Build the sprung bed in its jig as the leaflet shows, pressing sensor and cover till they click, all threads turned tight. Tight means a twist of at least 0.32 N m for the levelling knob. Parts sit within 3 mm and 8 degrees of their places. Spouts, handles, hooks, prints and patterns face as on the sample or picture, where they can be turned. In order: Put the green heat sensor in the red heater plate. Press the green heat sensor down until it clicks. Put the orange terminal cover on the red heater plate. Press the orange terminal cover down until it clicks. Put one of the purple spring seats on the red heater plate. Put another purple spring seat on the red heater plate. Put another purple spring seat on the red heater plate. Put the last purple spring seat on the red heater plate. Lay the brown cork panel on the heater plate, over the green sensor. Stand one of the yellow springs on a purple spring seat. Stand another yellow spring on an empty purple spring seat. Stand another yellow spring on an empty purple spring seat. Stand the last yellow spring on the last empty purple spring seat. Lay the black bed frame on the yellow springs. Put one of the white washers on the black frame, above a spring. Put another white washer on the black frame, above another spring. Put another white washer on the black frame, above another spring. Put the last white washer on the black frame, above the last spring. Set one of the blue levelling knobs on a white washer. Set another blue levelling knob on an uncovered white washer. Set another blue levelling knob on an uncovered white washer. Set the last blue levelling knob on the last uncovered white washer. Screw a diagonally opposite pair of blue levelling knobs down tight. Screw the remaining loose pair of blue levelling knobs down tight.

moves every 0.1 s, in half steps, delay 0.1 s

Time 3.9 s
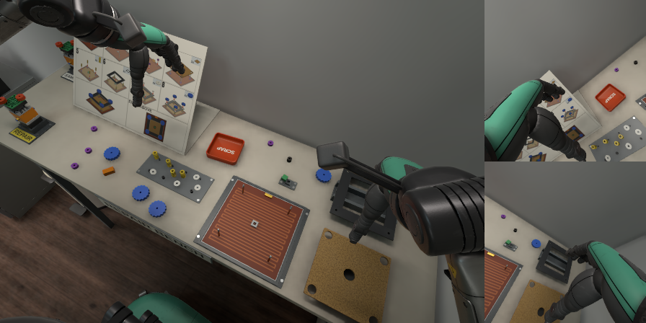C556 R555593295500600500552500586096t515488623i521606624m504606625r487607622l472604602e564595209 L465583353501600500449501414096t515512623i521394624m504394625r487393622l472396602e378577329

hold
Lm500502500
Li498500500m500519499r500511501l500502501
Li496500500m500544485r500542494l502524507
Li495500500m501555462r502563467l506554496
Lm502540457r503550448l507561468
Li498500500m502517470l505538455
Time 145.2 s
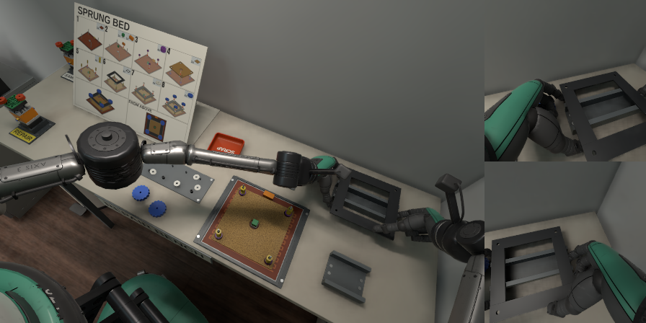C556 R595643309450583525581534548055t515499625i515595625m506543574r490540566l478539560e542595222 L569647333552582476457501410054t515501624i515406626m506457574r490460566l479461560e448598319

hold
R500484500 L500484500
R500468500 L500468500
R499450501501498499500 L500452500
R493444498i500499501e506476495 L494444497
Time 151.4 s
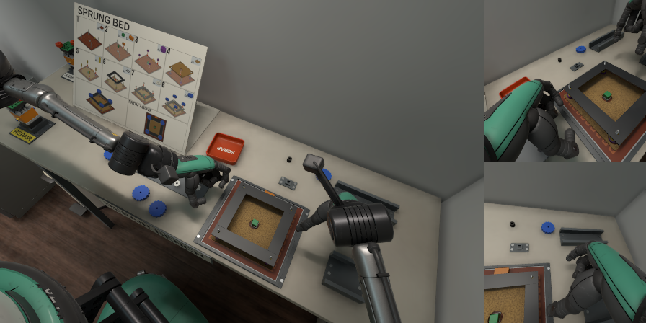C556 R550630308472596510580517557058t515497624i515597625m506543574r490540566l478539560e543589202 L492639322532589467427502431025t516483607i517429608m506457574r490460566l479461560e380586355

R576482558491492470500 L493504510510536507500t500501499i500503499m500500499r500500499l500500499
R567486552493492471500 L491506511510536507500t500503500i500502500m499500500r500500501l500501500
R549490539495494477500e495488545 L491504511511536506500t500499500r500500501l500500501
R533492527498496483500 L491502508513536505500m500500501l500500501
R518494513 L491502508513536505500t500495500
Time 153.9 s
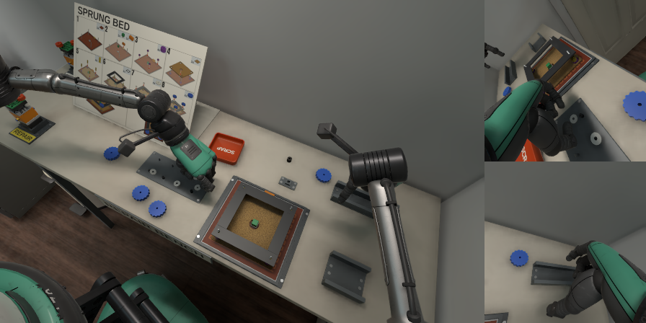C556 R571626323500600501578500563058t515497624i515597625m506544574r490540566l478539560e543587221 L480645333501600500419501559014t517474606i517432608m506457575r490460566l478461559e379587355

L500506500e503494500
L500516500501500501500
L500524500
L499528499
L500522500
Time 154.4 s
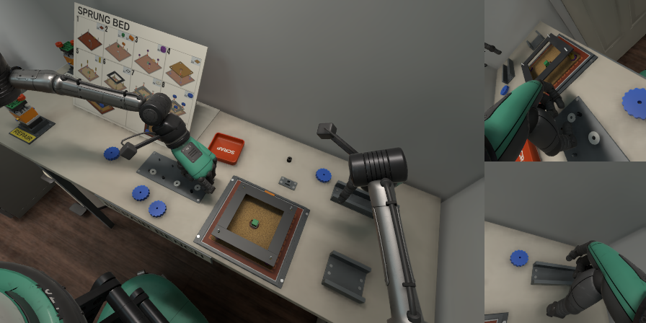C556 R571626323500600501578500563058t515497624i515597625m506544574r490540566l478539560e543586221 L480649333500600501419500559014t517474606i517432608m506457575r490460566l478461559e380587355

L500514500
hold
hold
L500500500t500497500i500503500
Lt500495500i500505500
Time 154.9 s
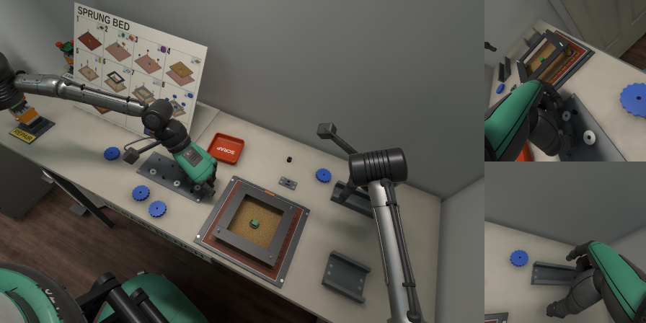C556 R571626323500600501578500563058t515497624i515597625m506543574r490540566l478539560e543586221 L480652333500600501419500559014t517473606i517432608m506457575r490460566l478461559e380588355

Lt501496500
Lt501497500i501505500
Li500505500
Lt500498500i501505500
Lt500498500i501505500
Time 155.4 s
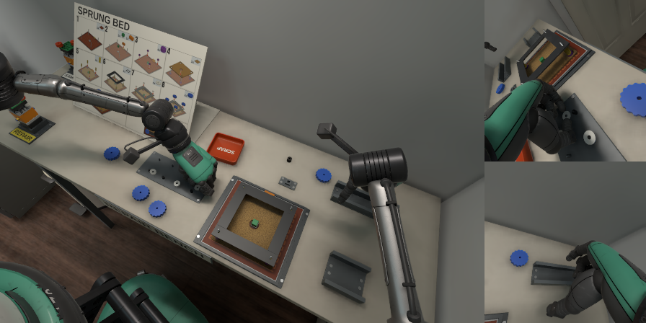C556 R571626323500600501578500563058t515497624i515597625m506544574r490540566l478539560e543586221 L480652333500600501419500559005t518468606i518440608m506457574r490460566l478461559e381588355

Lt500497500i501505500
Lt500501500i500501500
Lt500498498i500502498m500500498r500500499l501500499
Lt500497497i500503497m500500497r500500497l501500497
Lt500495498i500504498m500500497
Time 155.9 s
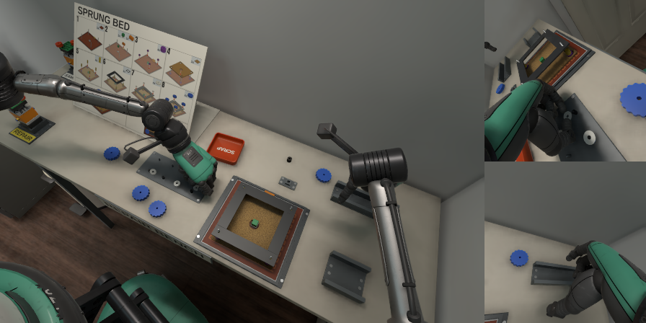C556 R571626323500600501578500563058t515497624i515597625m506544574r490540566l478539560e543586221 L480652333500600501419500559003t518468607i519442608m506457573r490460565l479461559e381588355

Lm500500497r500500497l501500497
Lm500500497r500500497
Lm500500497l500500498
L500498500m500500497r500500497l500499498
L499482499
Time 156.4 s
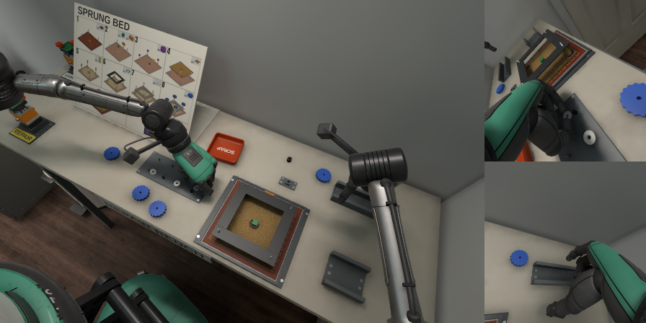C556 R571626323500600501578500563058t515497624i515597625m506544574r490540566l478539560e543586221 L480652333500600501419500559003t518467607i518442608m506457568r490460561l479461555e380588355

L502462496m500500497r500499498l500499499
L512438486
L525426474e525466501
L549440452501500501500m500499499r499499499l500499499e555466501
L565466435e575476499
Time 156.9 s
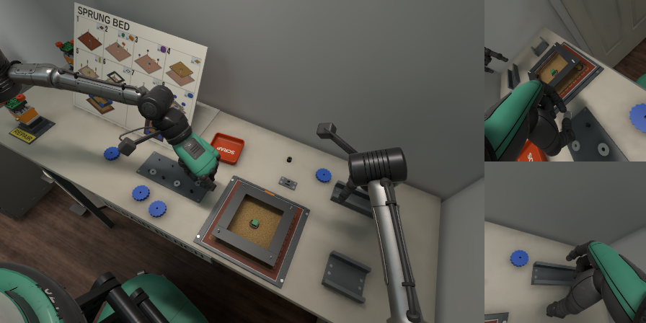C556 R571626323500600501578500563058t515497624i515597625m506544574r490540566l478539560e543586221 L484639329500600501419500559003t517467607i518442608m506456565r490459558l479460553e382584355

L575488425e589486494
L578496422500500500500e594488487
L578500422500500500500e596488480
L575500422e594490472
L575502422e592494467
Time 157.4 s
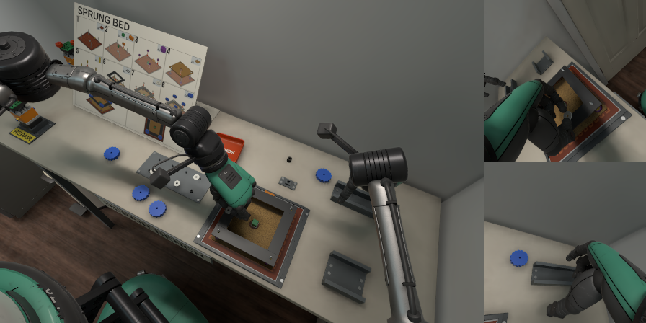C556 R571626323500600501578500563058t515497624i515597625m506544574r490540566l478539560e543587221 L504636309499600502419498559004t517467607i518442608m506456564r490459558l478459552e405579353

L575500422e591496460
L574504426500500500500e584498455
L568506435
L547512451
L528514471
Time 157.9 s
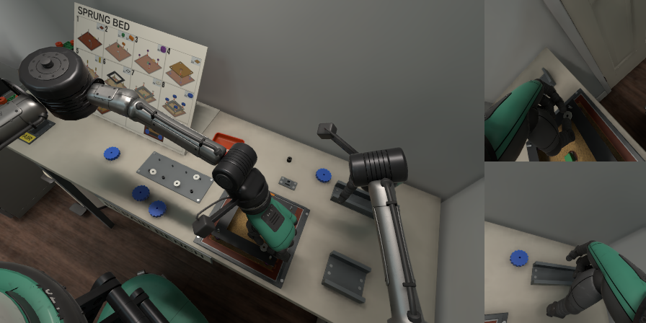C556 R571626323500600501578500563058t515497624i515597625m506544574r490540566l478539560e543586221 L522637290498600501419497559004t517467607i518442608m506456564r490459558l478459552e428578341

L512512489
hold
hold
hold
hold
L500500500500500497500
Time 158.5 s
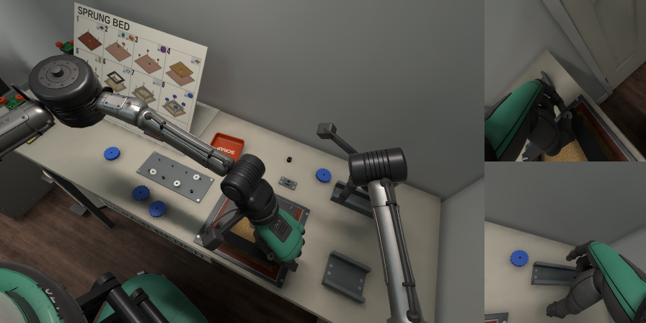C556 R571626323500600501578500563058t515497624i515597625m506544574r490540566l478539560e543587221 L525639287498600501419498559004t517467607i518442608m506456564r490459558l478459552e432580338

L499500501500500494500
L499504501
L500506500
L500508500
L500510500
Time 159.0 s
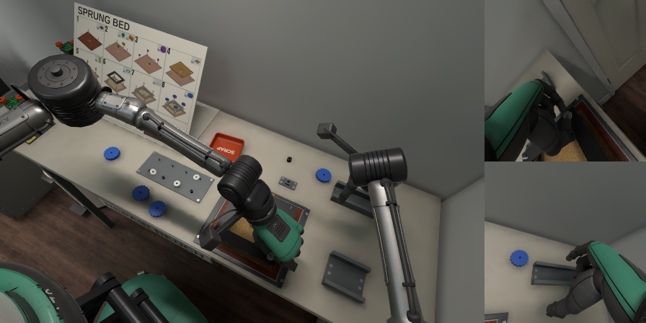C556 R571626323500600501578500563058t515497624i515597625m506543574r490540566l478539560e543587221 L525640287501600501419500559004t517467607i518442608m506456564r490459558l478459552e432580339

L500510500
L500508500
hold
hold
hold
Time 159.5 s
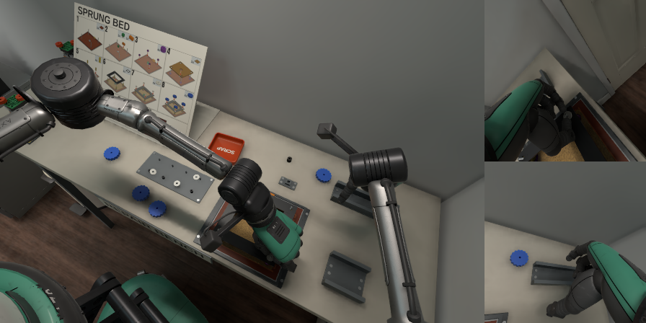C556 R571626323500600501578500563058t515497624i515597625m506544574r490540566l478539560e543587221 L525642288501600501419500559004t517467607i518442608m506456564r490459558l478459552e432581339

Lt500498499i500502499
Lt501500500i500501500
Lt500501500i500499500
Lt500502500i500498500
Lt500503500i500497500
Lt499507500i499492499m500501504r500501504l500502502
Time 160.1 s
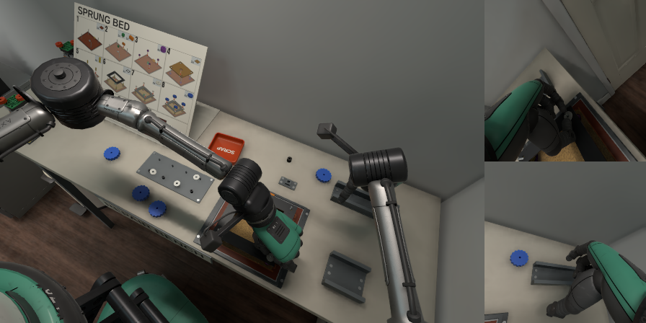C556 R571626323500600501578500563058t515497624i515597625m506544574r490540566l478539560e543587221 L525642288501600501419500559006t518469607i518440608m506456564r490459558l478459552e432581339

Lt500505500i499493500m500500506l501502503
Li499495500m500500506l500501502
Lm500500505r500500502l500500502
Lm500500504r500500502
R509498495 L500490500l501500502
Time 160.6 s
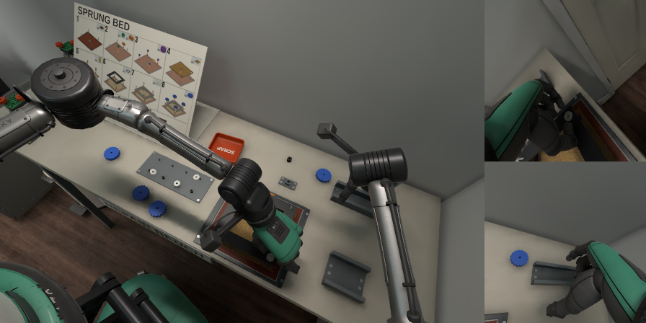C556 R571626323500600501578500563058t515497624i515597625m506544574r490540566l478539560e543587221 L525642288501600501419500559015t518474607i517433608m506456572r490460562l478461556e432581339

R525498488 L499474501500498500500r500500502
R548500478 L488466511500490500500m500500501r500500502l501500502
R566500469 L473472530500478500500r500500502e468460519
R568498467 L462484544500468500500r500500502l500500502
R552498474 L456492549500462500500
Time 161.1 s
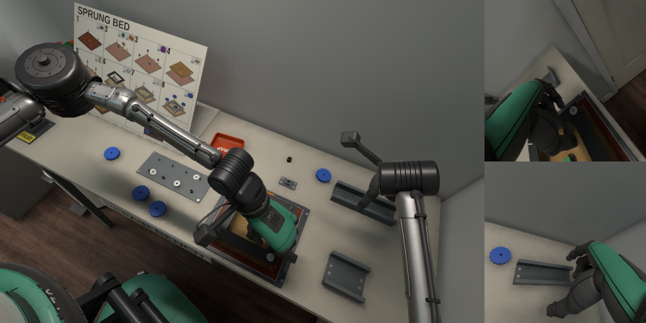C556 R582626318499600501578500563058t515497624i515597625m506544574r490540566l478539560e543587219 L521636292501600502413500550015t518474607i517432608m506456574r490460565l479461558e428576341

R532500484 L453498549500462500500
R513500493 L454500551500462500500
L454500551500462500500
L454498551500462500500e453478514
L454498548499462501500e453478511
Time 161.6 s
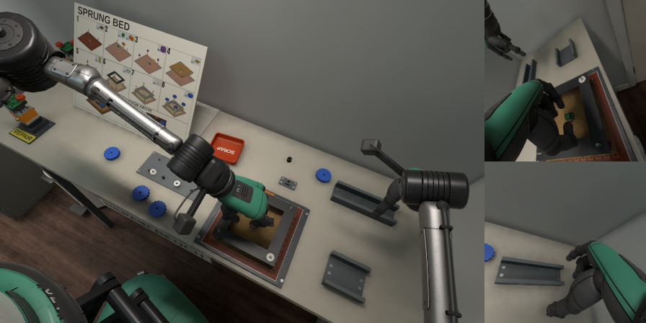C556 R588626315500600501577500563058t515497624i515597625m506544574r490540566l478539560e543587218 L509636305501600501401501517015t518474607i517432608m506456574r490460566l478461559e414568348

L456500549500462503500
L456500549501462501500
L456498549500462500500
L456498549500462500500
L453500549500462500500
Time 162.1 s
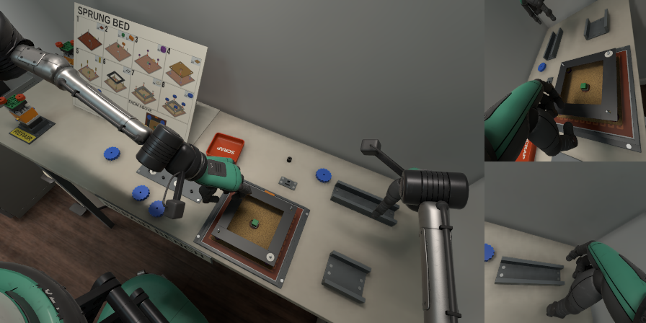C556 R588626315500600501578500563058t515497624i515597625m506544574r490540566l478539560e543587218 L497636319501600501402501482015t518474607i517432608m506456574r490460566l478461559e401565351

L453500549500462500500e457496504
L456500549500462500500e463496501
L456500549501462501500e462498503
L456504549501462501500e465504503
L457514548500464500500e469506502
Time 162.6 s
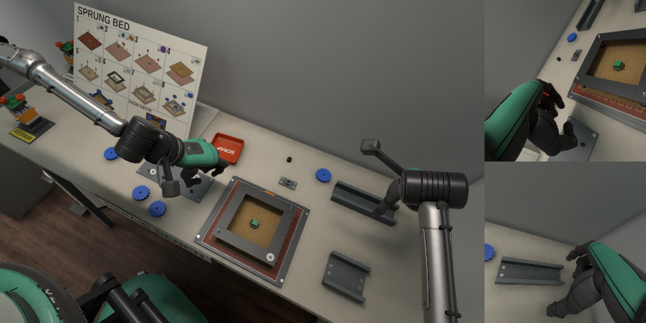C556 R588626315500600501578500563058t515497624i515597625m506544574r490540566l478539560e543587218 L485636332501600501414501449015t518474607i517432608m506456574r490460566l478461559e389565353

L460528545500466500500
L469536534500474500500
L482538519501486501500
L493530507501494501500
L499514501
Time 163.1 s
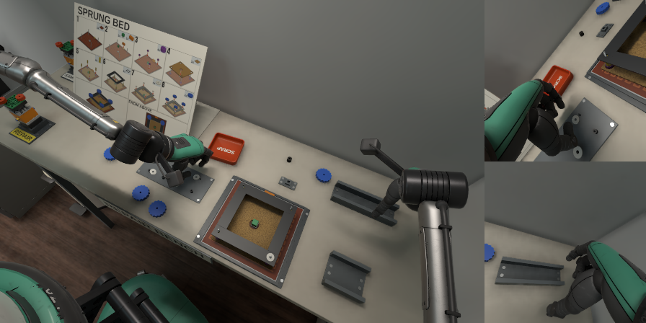C556 R588625315500600501578500563058t515497624i515597625m506544574r490540566l478539560e543587218 L478644341501600501428501431015t518474607i517432608m506456574r490460566l478461559e383569354

hold
hold
L499508499497500500500
L501518499497502500500
L501526499
L500528500
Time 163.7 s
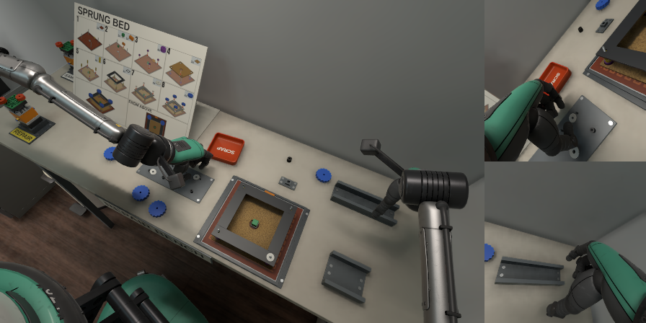C556 R588626315500600501578500563058t515497624i515597625m506544574r490540566l478539560e543587218 L478647341501600500428500431015t518474607i517432608m506456574r490460566l478461559e384571354

L499524499
L499516499
hold
hold
Lt500497500i501503500
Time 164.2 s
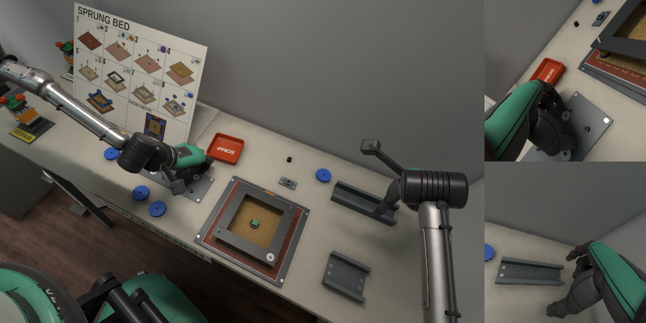C556 R588626315500600501578500563058t515497624i515597625m506544574r490540566l478539560e543587218 L478652341501600500428501431015t518474607i517433608m506456574r490460566l478461559e385574354

Lt500495500i501505500
hold
L500500500i500505500
Lt500498500i500505501
Lt500498500
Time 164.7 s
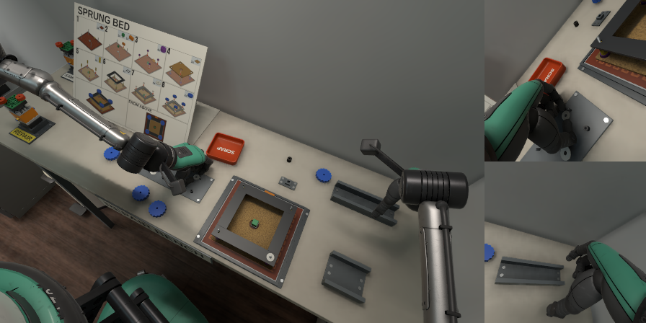C556 R588626315500600501578500563058t515497624i515597625m506544574r490540566l478539560e543587218 L478652341501600500428500431007t518469607i518438608m506456574r490460566l478461559e385574354

Lt500497499i501505500
Lt500497500i501505500
Lt500500499i500501499
Lt500498498i500503498m500500498r500500498l501500499
Lt500496497m500500497r500500497l501500497
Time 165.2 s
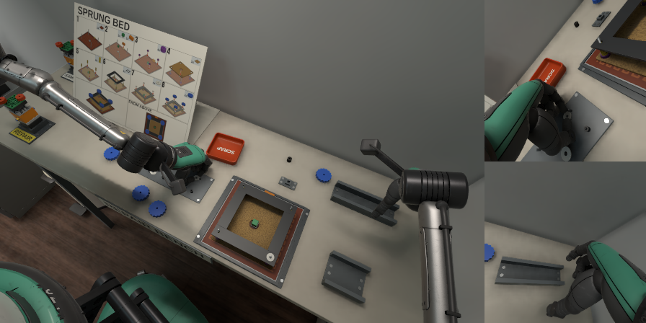C556 R588626315500600501578500563058t515497624i515597625m506544574r490540566l478539560e543587218 L478652341501600500428501431004t518468607i519442609m506456574r490460566l478461559e385574354

Li501504498m500500497
Lm500500497r500500497l501500497
Lm500500497r500500497
Lm500500497l500500498
L500498500m500500497r500500497l500500498
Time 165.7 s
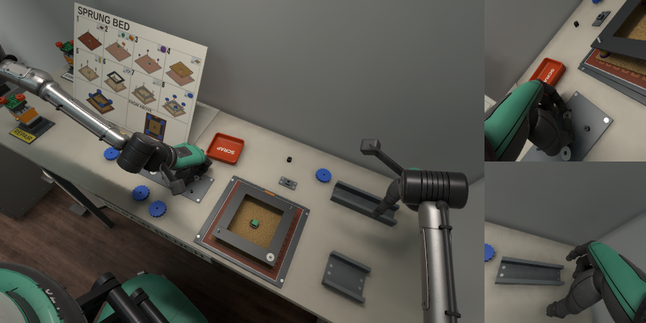C556 R588626315500600501578500563058t515497624i515597625m506544574r490540566l478539560e543587218 L478652341501600500428501431004t518467607i519442608m506456570r490460562l479461556e385574354

L500482500e502484496
L504462499m500500497r500499498l500499498
L516438491
R500502497 L532428484
L562440475m500499499r500499499l500499499e558468489
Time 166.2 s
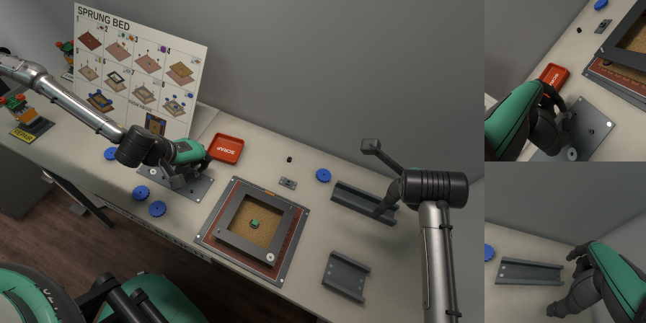C556 R588626315500600501578500563058t515497624i515597625m506544574r490540566l478539560e543587218 L479645340501600500428501431003t518467606i519441608m506456565r490459559l478460553e385570354

L588466465499500501500e593474485
L601488459e605490481
L603494459e607500474
L599500457e603504467
L601498456e601508461
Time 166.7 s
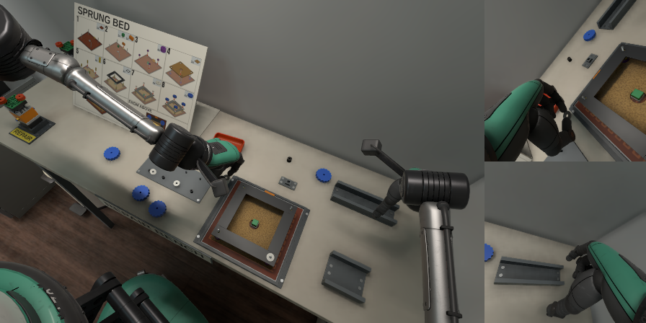C556 R588626315500600501578500563058t515497624i515597625m506544574r490540566l478539560e543587217 L501636331500600499428499431004t518467606i519441608m506455564r490458558l478459552e408565349

Re500498500 L602502457e594516454
L602500460499500499500e591518448
L598502461e584520444
L586508464e573528446
L563512474e551534461
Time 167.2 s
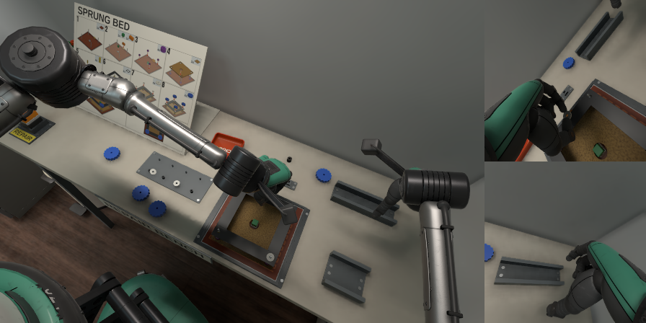C556 R588626315500600501578500563058t515497624i515597625m506544574r490540566l478539560e543587217 L527636319499600498428498431004t518467606i519441608m506455564r490458558l478459552e433568336

L539514486e528536480
L516512496e513528493
hold
hold
hold
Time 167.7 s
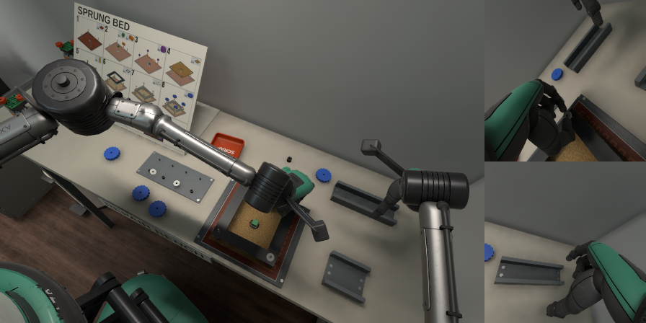C556 R588626315500600501578500563058t515497624i515597625m506544574r490540566l478539560e543587217 L537639316500600498428499431004t518467606i519441608m506455564r490458558l478459552e440575330

L500500500
L501502501504500496500
L500502503509500495500e500510503
L499504501509500495500
L500506500e498516504
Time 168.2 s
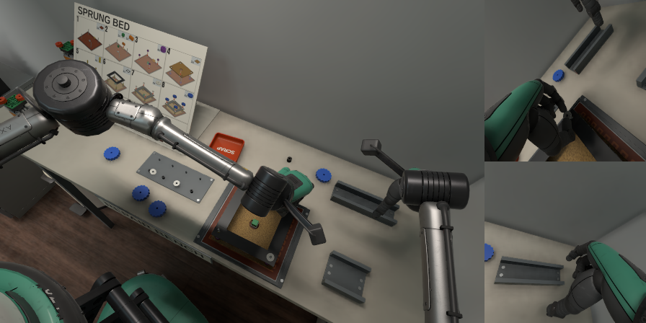C556 R588626315500600501578500563058t515497624i515597625m506544574r490540566l478539560e543587217 L537639316503600502428503431004t518467606i519441608m506455564r490458558l478459552e440576330

L500508500501500499500e498520504
L500510500e498522504
L499510499e500520503
L500512500e500520503
hold
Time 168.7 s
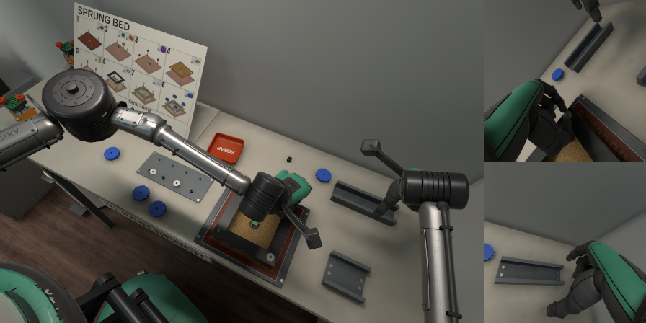C556 R588626315500600501578500563058t515497624i515597625m506544574r490540566l478539560e543587217 L537642316504600503428505431004t518467606i519441608m506455564r490458558l478459552e440581331

hold
Lt501497499r500499499
hold
Lt500498499i500504498
L499500499t500499499i500501499r500501500
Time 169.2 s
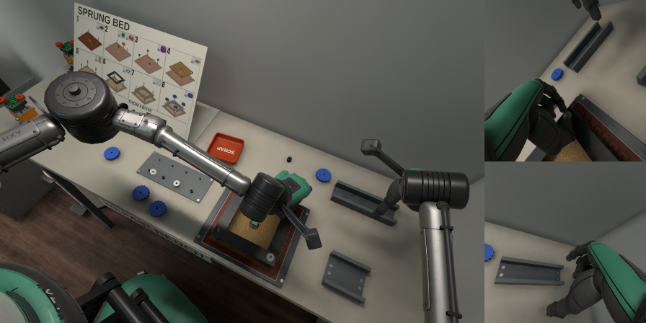C556 R588625315500600501578500563058t515497624i515597625m506544574r490540566l478539560e543587217 L537642316504600503428505431004t518467607i519442608m506455564r490458557l478459552e440582332

Lt500500499i500499500r500501501
Lt500501499i500498500
Lt500503500i500497500
Lt499505500i499494500m500501502r500500502l500500501
Lt499506501i499493500m500501505r500501504l500501504
